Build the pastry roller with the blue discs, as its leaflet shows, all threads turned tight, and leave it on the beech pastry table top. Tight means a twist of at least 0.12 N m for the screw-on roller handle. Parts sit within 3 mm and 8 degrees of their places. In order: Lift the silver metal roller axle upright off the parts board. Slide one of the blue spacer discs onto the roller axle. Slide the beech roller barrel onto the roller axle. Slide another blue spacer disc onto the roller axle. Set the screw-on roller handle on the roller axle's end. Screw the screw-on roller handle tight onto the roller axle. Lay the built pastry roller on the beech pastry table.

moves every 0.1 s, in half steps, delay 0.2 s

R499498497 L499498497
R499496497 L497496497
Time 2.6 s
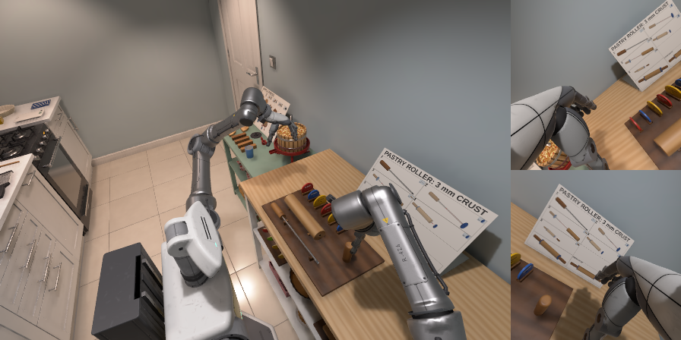C538 R571664366500600500594500533104t509490633i525612635m507613635r489613631e563635275 L515644483500600500406500467104t509510633i525388635m507387635r489387631e424648491

R499492497e502496501 L497490497e504496502
R497484497e502488501 L497482497e504488502
R497476497e502480501 L499476497e504480502
R499470497e502472501 L499470497e504474502
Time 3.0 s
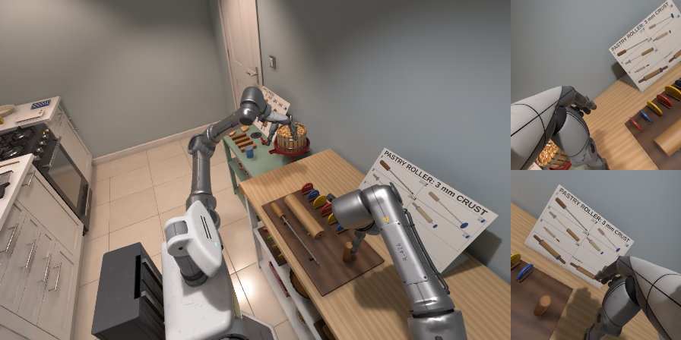C538 R571662366500600500594500533104t509490633i525612635m507613635r489613631e563633275 L515642483500600500406500467104t509510633i525388635m507387635r489387631e424647491

R499464497e502466501 L499462497e506466502
R499458497e502460501 L497456497e504460502
R499450497e499456502 L497450497e506456500
R497444497e498454504 L497444497e516460503
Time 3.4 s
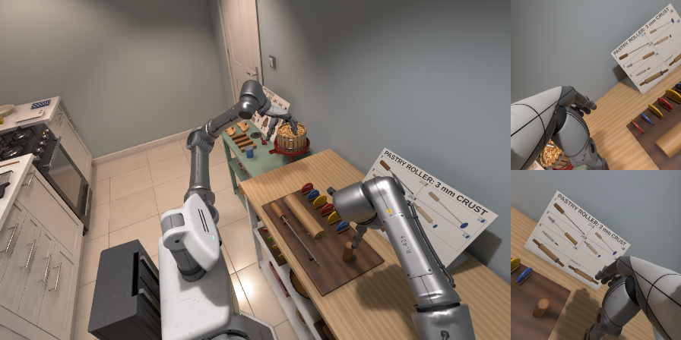C538 R571655366500600500594500533104t509490633i525612635m507613635r489613631e564626275 L515635483500600500406500467104t509510633i525388635m507387635r489387631e424639491

R497448497e499456502 L499446497e516462503
R499452497e501458503 L499452497e510462502
R499456497e502460501 L499456497e506460502
R499454497e502458501 L498454495e506458502
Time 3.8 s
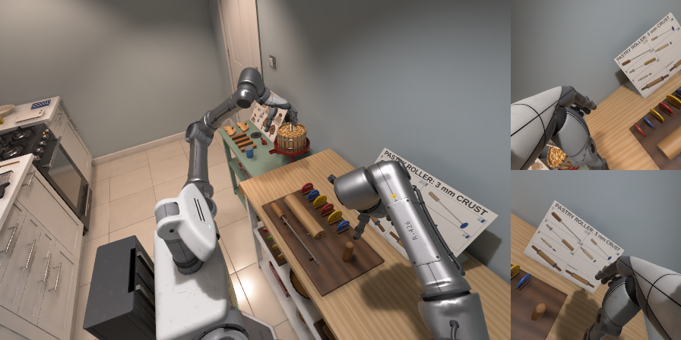C538 R571644366500600500594500533104t509490633i525612635m507613635r489613631e563616275 L515624483500600500406500467104t509510633i525388635m507387635r489387631e425630491

R500454496e502458501 L498454495e504458502
R500454496e502458501 L499454497e504458502
R499454497e502456501 L499452497e504456500
R499454497e499456502 L497452497e506458500
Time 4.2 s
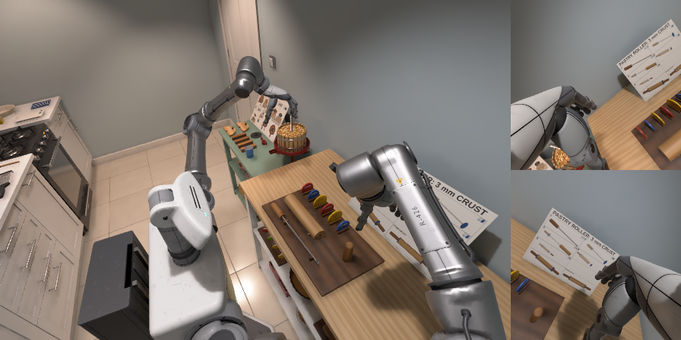C538 R571634366500600500594500533104t509490633i525612635m507613635r489613631e563606275 L515614483500600500406500467104t509510633i525388635m507387635r489387631e425620491

R497456497e499460502 L497454497e508462501
R497462497e502466501 L497460497e506466502
R497458497e501464503 L499458497e506464502
R499460497e501464503 L499460497e504464502
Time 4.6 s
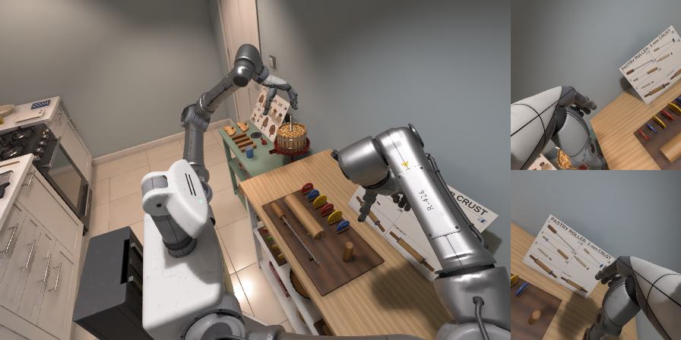C538 R571625366500600500594500533104t509490633i525612635m507613635r489613631e563597275 L515605483500600500406500467104t509510633i525388635m507387635r489387631e425611491

R499460497e502464501 L497460497e506464502
R499458497e502460501 L497458497e506462502
R497456497e502458501 L498456495e506458502
R498454495e502458501 L498454495e506458500
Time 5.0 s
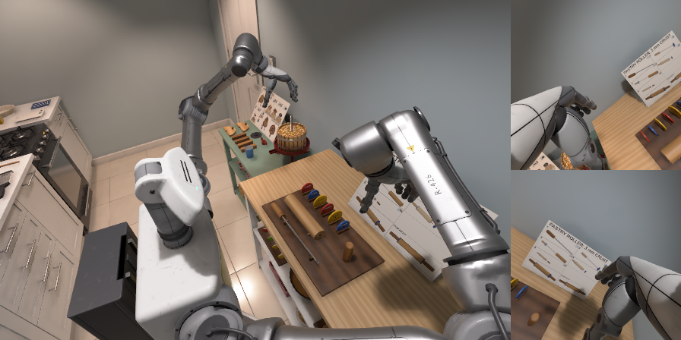C538 R571617366500600500594500533104t509490633i525612635m507613635r489613631e563589275 L515597483500600500406500467104t509510633i525388635m507387635r489387631e425603491

R498452495e501458503 L499452497e508458501
R499454497e501458503 L499454497e506460500
R499456497e501460503 L497454497e506460500
R499458497e501462503 L497458497e506462502
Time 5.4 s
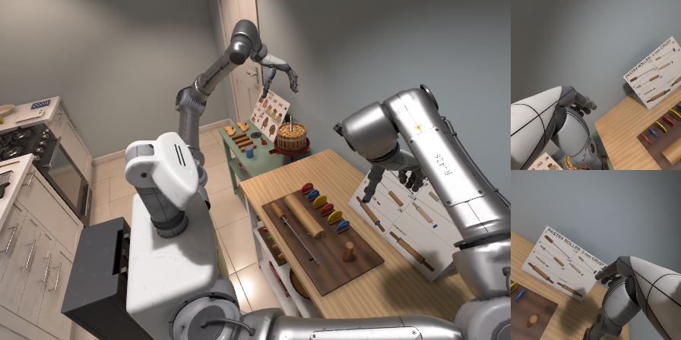C538 R571607366500600500594500533104t509490633i525612635m507613635r489613631e563579275 L515587483500600500406500467104t509510633i525388635m507387635r489387631e425593491

R497458497e502460501 L497456497e506462502
R497456497e502458501 L497456497e506460502
R498454495e502458501 L497452497e506458500
R500454496e501460503 L500454496e506458500
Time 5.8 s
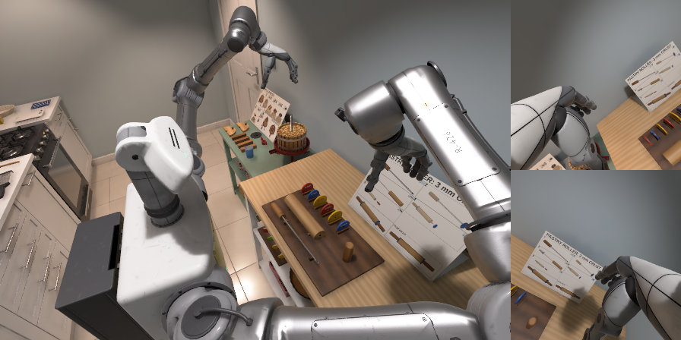C538 R571598366500600500594500533104t509490633i525612635m507613635r489613631e563570275 L515578483500600500406500467104t509510633i525388635m507387635r489387631e425584491

R499456497e501460503 L500456496e508462501
R499456497e501460503 L497456497e508464501
R497458497e501462503 L497456497e506462502
R497458497e502462501 L497458497e506462502
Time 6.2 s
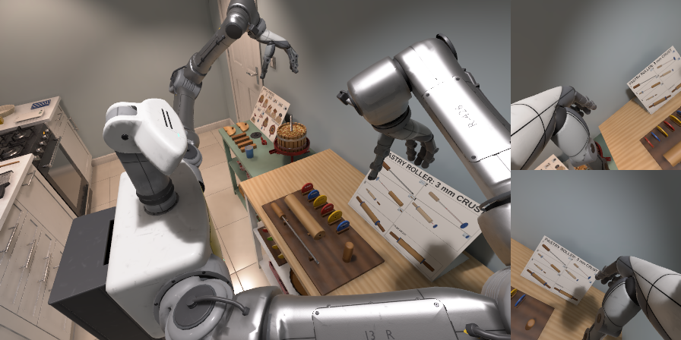C538 R571589366500600500594500533104t509490633i525612635m507613635r489613631e563561275 L515569483500600500406500467104t509510633i525388635m507387635r489387631e425575491

R497458497e502460501 L497456497e506460502
R500456496e502460501 L497456497e504460502
R500460496e502462501 L498460495e502460501
R497466497e502466501 L498466495e497462501
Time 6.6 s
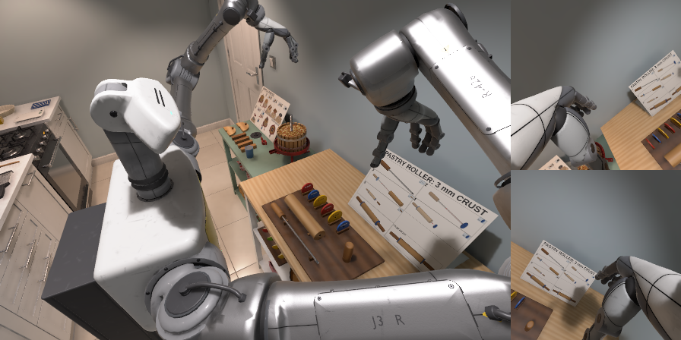C538 R571579366500600500594500533104t509490633i525612635m507613635r489613631e563552275 L515559483500600500406500467104t509510633i525388635m507387635r489387631e425565491

R497474497e504474502 L497474497e499472502
R497482497e502484501 L497482497e504484502
R499490497e501492503 L499488497e508494501
R499494497
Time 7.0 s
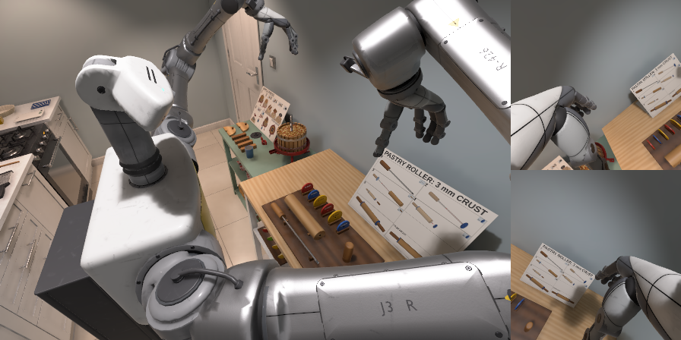C538 R571575366500600500594500533104t509490633i525612635m507613635r489613631e564546275 L515555483500600500406500467104t509510633i525388635m507387635r489387631e423559491

hold
hold
hold
B500502500
B498508502
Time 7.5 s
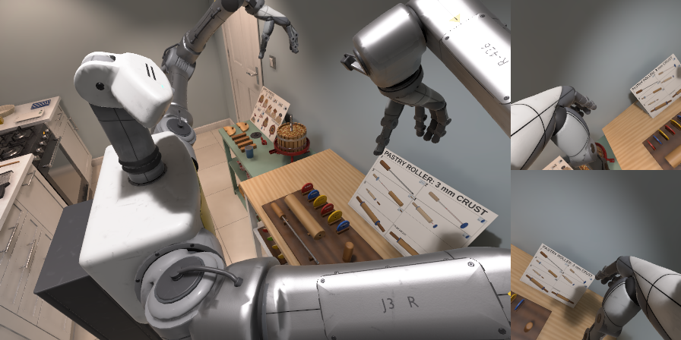C538 R571574366500600500594500533104t509490633i525612635m507613635r489613631e563545275 L516554483500600500406500467104t509510633i525388635m507387635r489387631e423558491

B495518504
L492500503 B493528505
B491537507
B489545509
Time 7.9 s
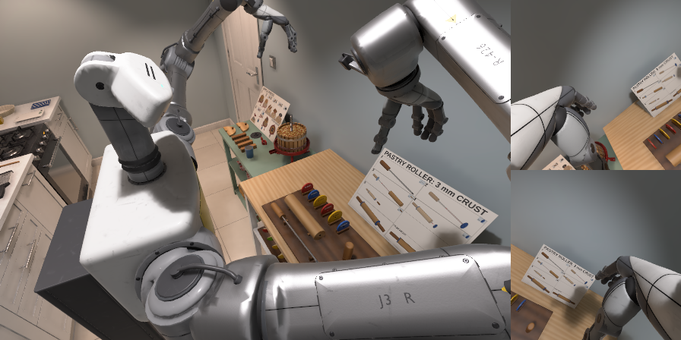C538 R569574370499600500594500534104t509490633i525612635m507613635r489613631e560545282 L513554486499600500406500466104t509510633i525388635m507387635r489387631e418558496

B487551510
B486555511
B486558511
B486559511
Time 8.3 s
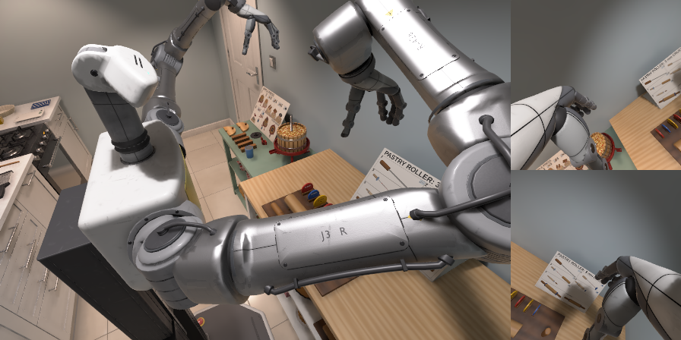C538 R555574392500600500593500536104t509490633i525612635m507613635r489613631e550545304 L496554507500600500407500464104t509510633i525388635m507387635r489387631e401558514

B485558511
B486555511
B487550510
B489544509
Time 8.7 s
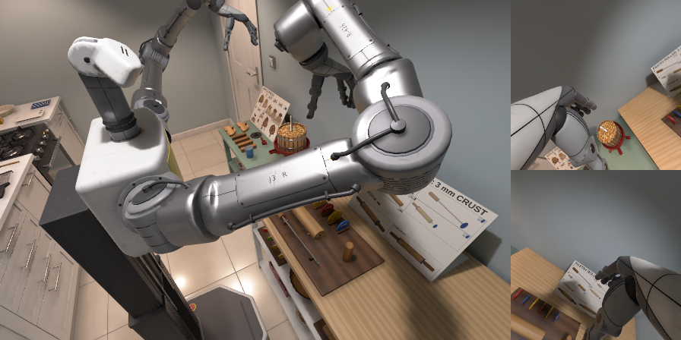C538 R539574418500600500592500539104t509490633i525612635m507613635r489613631e536545329 L476554531500600500408500461104t509510633i525388635m507387635r489387631e381558534

B491537507
B494527505
B496517504
hold
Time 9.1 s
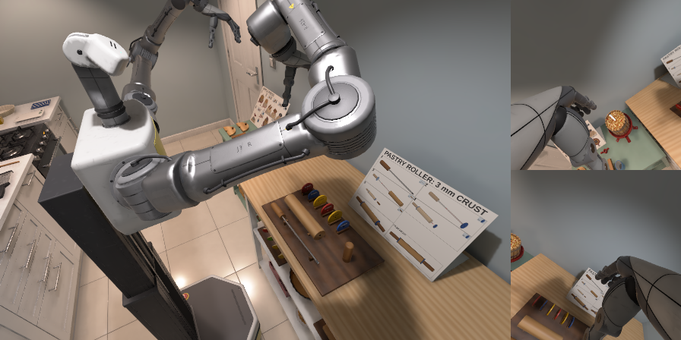C538 R526574437500600499591500542104t509490633i525612635m507613635r489613631e528545344 L460554548500600499409500458104t509510633i525388635m507387635r489387631e369558547

hold
hold
hold
hold
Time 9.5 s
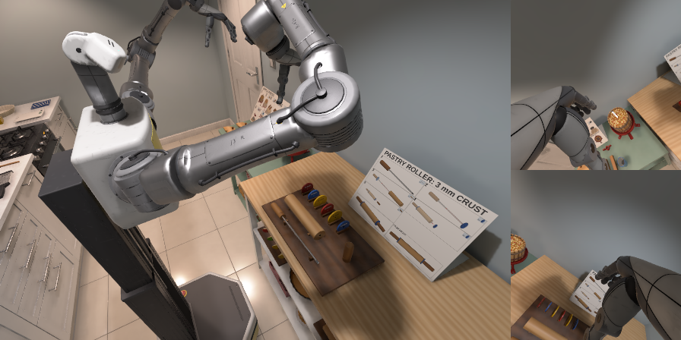C538 R526574438500600500591500542104t509490633i525612635m507613635r489613631e527545346 L459554549500600500409500458104t509510633i525388635m507387635r489387631e367558548

hold
R496498500 L496500500 E502497
E506490
E509486
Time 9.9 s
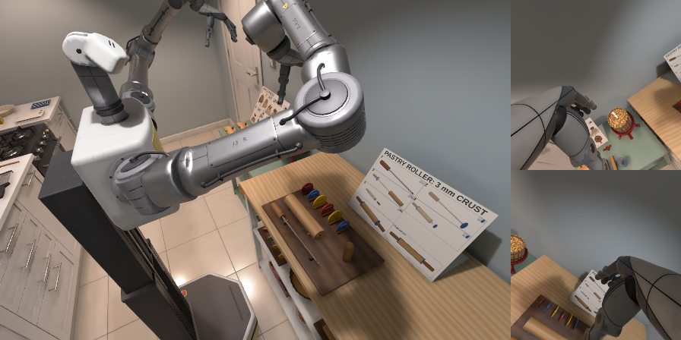C538 R525574438500600500591500542104t509490633i525612635m507613635r489613631e527545347 L458554549500600500409500458104t509510633i525388635m507387635r489387631e366558548

E508488
hold
hold
hold
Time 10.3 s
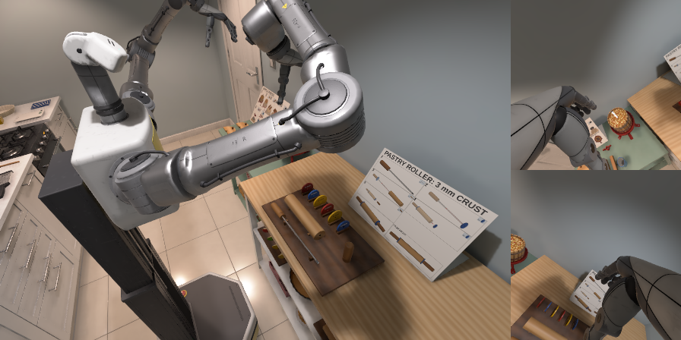C538 R525574438500600500591500542104t509490633i525612635m507613635r489613631e527545346 L459554549500600500409500458104t509510633i525388635m507387635r489387631e367558548

hold
hold
hold
hold
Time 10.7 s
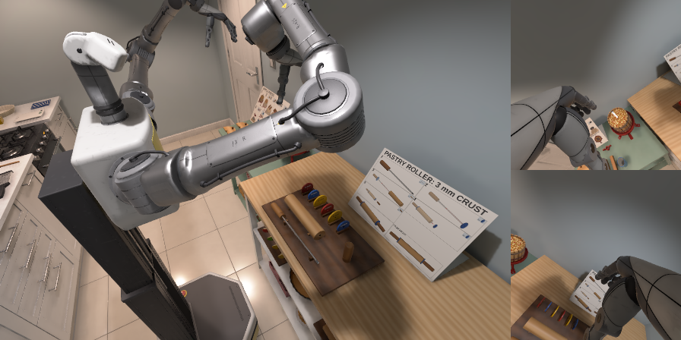C538 R525574438500600500591500542104t509490633i525612635m507613635r489613631e527545346 L459554549500600500409500458104t509510633i525388635m507387635r489387631e366558548

Rr500498500
Rr499474500
Ri501500500r499442481
Rr500437454
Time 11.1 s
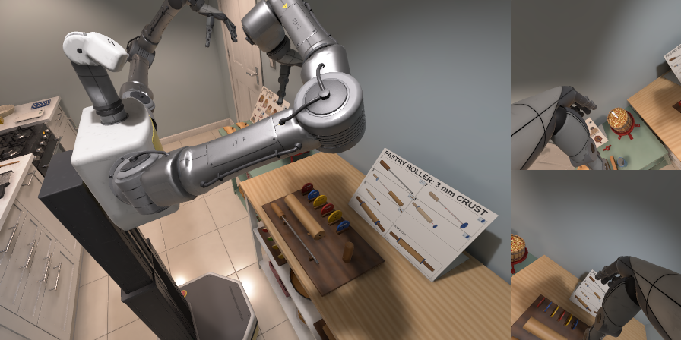C538 R525574438500600500591500542104t509490633i525612635m507613635r489611631e527545346 L459554549500600500409500458104t509510633i525388635m507387635r489387631e366558548

Rr501461446
Rr502486463
Rr501498486
Rr501499493
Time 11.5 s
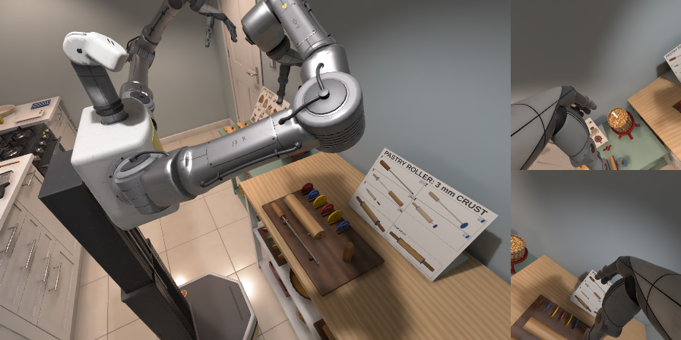C538 R525574438500600500591500542104t509490633i526612635m507613635r488544582e527545346 L459554549500600500409500458104t509510633i525388635m507387635r489387631e366558548

Rr500501495
R499502497502502501500
R501506498503506506500
R501514498506514513500e503508499
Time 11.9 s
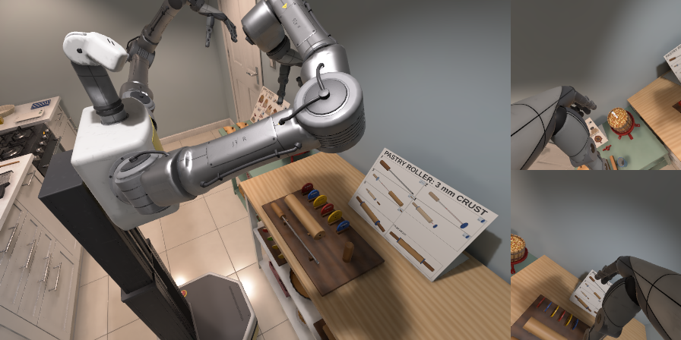C538 R525574438500600500591500542104t509490633i526612635m507613635r489543572e527545346 L459554549500600500409500458104t509510633i525388635m507387635r489387631e366558548

R505522499510522518500e503510495
R507528500514528524500e506518494
R509534501517536531500e507520492
R512540503519544534500e507522492
